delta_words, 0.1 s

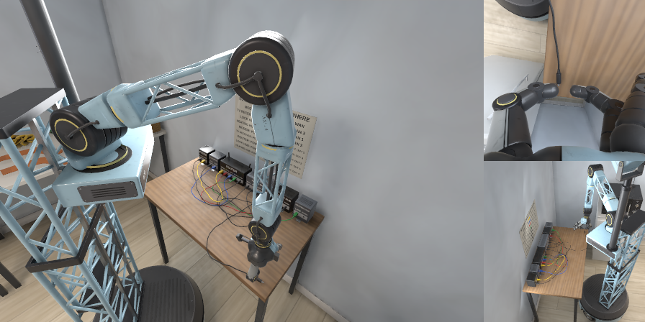R 107 816 480, 3 100 5, 53 -6 85, 18, tips 0 -22 158, 30 125 157, 0 20 160, -30 124 157. Base. Camera 881, 3 55 83, 100 -5 0

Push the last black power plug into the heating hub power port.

R left 4 near 7 cw 1 open 1t500500500i500500500m500500500r500500500 B500500500
